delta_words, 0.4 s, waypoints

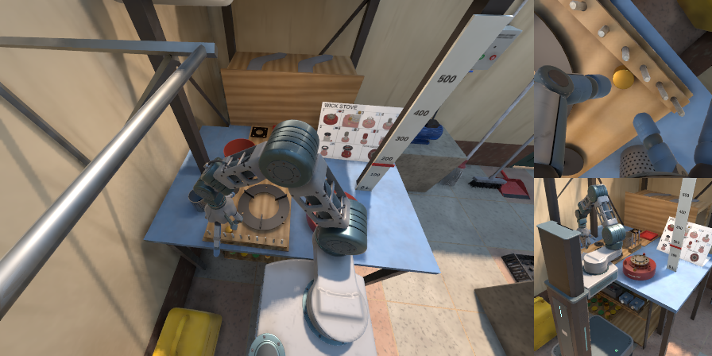R -164 694 306, 0 100 0, -99 0 12, 39, tips 0 -29 158, 124 0 138, 0 29 157, -124 0 139. Base. Head 7 53. Camera 794, 0 79 61, 100 0 0

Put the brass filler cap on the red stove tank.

R down 5 open 2t500499500i501500500m500501500r499500500
